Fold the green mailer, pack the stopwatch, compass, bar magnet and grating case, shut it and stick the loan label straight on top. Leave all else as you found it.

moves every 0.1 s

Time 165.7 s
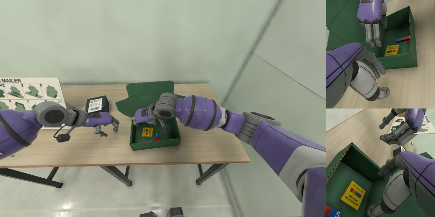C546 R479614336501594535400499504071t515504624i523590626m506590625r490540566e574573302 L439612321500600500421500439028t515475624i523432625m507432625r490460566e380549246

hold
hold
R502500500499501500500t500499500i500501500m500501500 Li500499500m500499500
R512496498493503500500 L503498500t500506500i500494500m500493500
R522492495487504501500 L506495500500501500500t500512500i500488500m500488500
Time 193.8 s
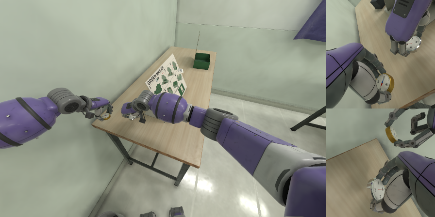C546 R456624356500594535401495512043t514516624i524576625m507573625r489543556e546574306 L425610346487599505466500406036t515483624i524433625m506432626r490457555e386554257

R536483484498503499500 L528496484499512500500
R540487483498504499500 L528496485499512500500
R541487483499504499500 L528497485500513500500
R541487481498503499500 L529497484500513499500
R540487482498503499500 L528496484500512499500
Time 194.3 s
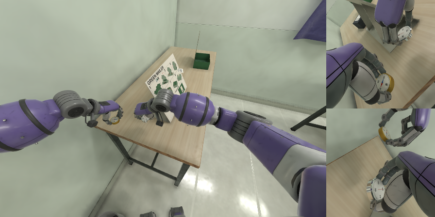C546 R479615346503595532402497518043t514516624i524576625m507573625r489543556e569574303 L442608337489599508443500418036t515483624i524433625m506432626r490457555e385553257

R542487482498504499500 L528496484499513500500
R541488482498504499500 L528497485499513500500
R541487482498503499500 L528497485500512500500
R541488482498503499500 L527496485500512500500
R541487482498504499500 L528496485500513499500
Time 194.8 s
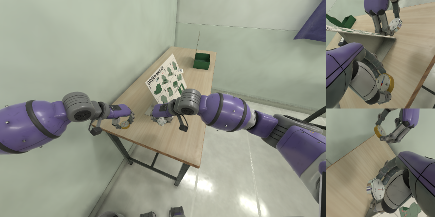C546 R502608336506595529403499525043t514516624i524576625m507573625r489543556e591569295 L458606329491599511425500434036t515483624i524433625m506432626r490457555e387554260

R539488483498504499500 L527497485500512499500
R524493489499502499500 L516498491499507500500
R508498497 L505499497
L499501500500500500500
Rt503520497i498488498m500493499
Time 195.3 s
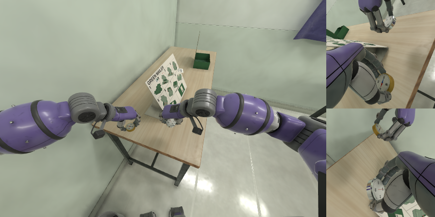C546 R511606332508596528404500527043t514516624i524576625m507573625r489543556e601565289 L464606325492599511419500441036t515483624i524433625m506432626r490457555e389555262

L500500500
hold
hold
hold
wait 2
L501500500 B500499501
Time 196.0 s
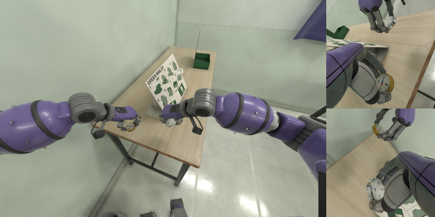C546 R511606332508596528404500527043t515516624i524576626m506573625r489543556e600565290 L464606326492599511419500441036t515483624i524433625m506432626r490457555e388555262

Rt501520497 B499497504
B497495507
B496492511
B495488515
B494485519
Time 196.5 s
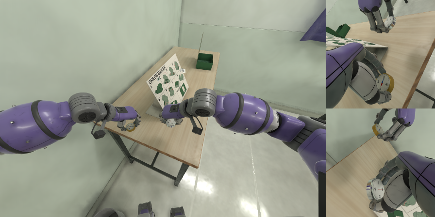C546 R511606332508596528404500527043t515516625i524576626m506573625r489543556e600565289 L464606326492599511419500441036t515483624i524433625m506432626r490457555e388555263

B492483522
B491481526
B490478529
Rt500520496 L500499500 B490475533
B489474535
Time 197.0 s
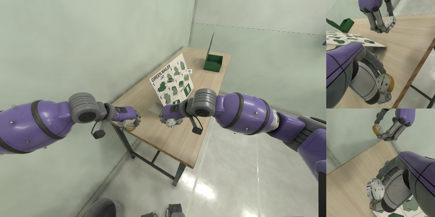C546 R511606332508596528404500527043t514516624i524576626m506573625r489543556e600565289 L464605326492599511419500441036t515483624i524433625m506432626r490457555e388555264

B488472538
B487470540
B486467543
B486466544
B485463548
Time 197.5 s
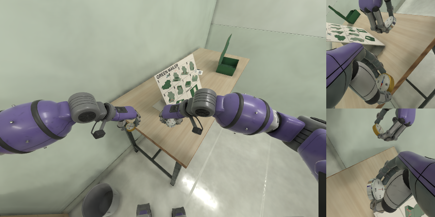C546 R511606332508596528404500527043t514516624i524576626m506573626r489543556e599565289 L464605326492599511419500441036t515483624i524433625m506432626r490457555e387555265

B485463549
B484461551
B484461551
B484460552
B484460553
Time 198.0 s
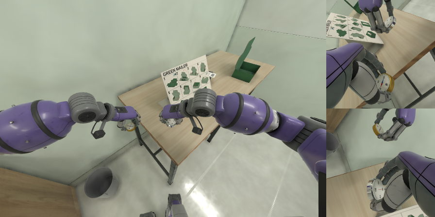C546 R511606332508596528404500527043t514516624i524576626m506573626r489543556e599565288 L464605326492599511419500441036t515483624i524433625m506432626r490457555e387555265

B484460553
B484461552
B483460553
B483460552
Rt503519496i497487498m501493498 B484460552
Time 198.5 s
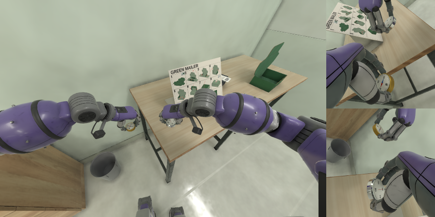C546 R511606332508596528404500527043t514516624i524576626m506573626r489543556e599565289 L464605326492599511419500441036t515483624i524433625m506432626r490457555e387555265

B485462550
B485464548
B485465547
B486466545
B486467543
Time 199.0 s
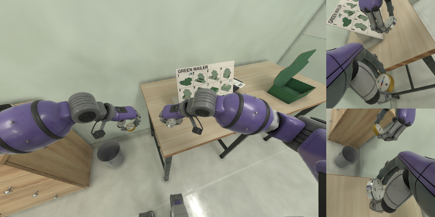C546 R511606332508596528404500527044t515516624i523576626m507573625r489543556e600565290 L464605326492599511419500441036t515483624i524433625m506432626r490457555e389555262

B487470539
Rt500520496 B488472537
B489474535
B490476532
B491479528
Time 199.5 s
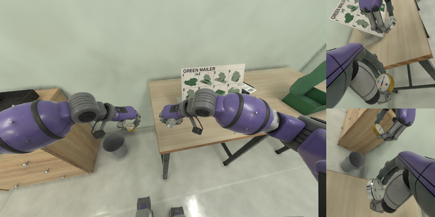C546 R510606332508596528404500527044t514516624i523576626m507573625r489543556e599565289 L464605326492599511419500441036t515483624i524433625m506432626r490457555e387555264

B492482524
B493484521
B494486518
B495489514
B496492510
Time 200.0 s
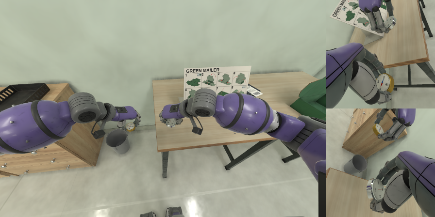C546 R510606332508596528404500527044t514516624i523576626m507573625r489543556e600565290 L464605326492599511419500441036t515483624i524433625m506432626r490457555e388555263

B498496506
hold
B500499501
B500498500
B500497500
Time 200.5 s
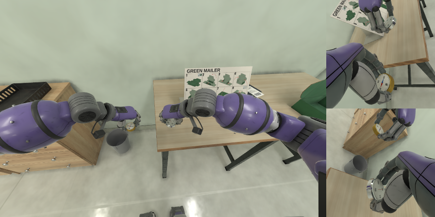C546 R511606332508596528404500527044t514516624i523576626m507573625r489543556e600565290 L464605326492599511419500441036t515483624i524433625m506432626r490457555e389555262

B500496500
B500494500
B499493500
B499492501
B499491501
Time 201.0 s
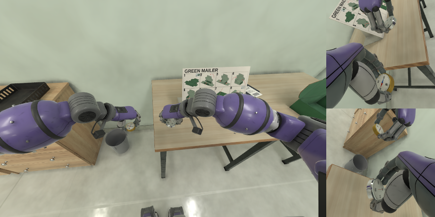C546 R511606332508596528404500527044t514516624i523576626m507573625r489543556e600565290 L464605326492599511419500441036t515483624i524433625m506432626r490457555e388555262

L500500500 B500489500
B500488500
B500487501
B499486501
B499485501
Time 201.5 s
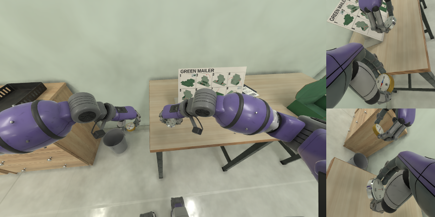C546 R511606332508596528404500527044t514516624i523576626m507573625r489543556e600565290 L464605326492599511419500441036t515483624i524433625m506432626r490457555e388555262

B499484500
B499482500
B499481501
B499480501
B499479501
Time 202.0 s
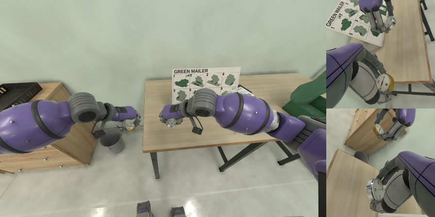C546 R511606332508596528404500527044t514516624i523576626m507573625r489543556e599565290 L464605326492599511419500441036t515483624i524433625m506432626r490457555e387555262

B499478501
B499477501
B499476501
B499476501
B499474501
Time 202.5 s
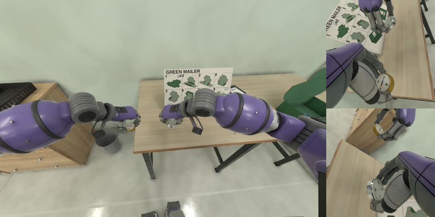C546 R511606332508596528404500527044t514516624i523576626m507573625r489543556e599565289 L464605326492599511419500441036t515483624i524433625m506432626r490457555e387555262

B499473501
B499472501
B499471501
B499470501
B499469502
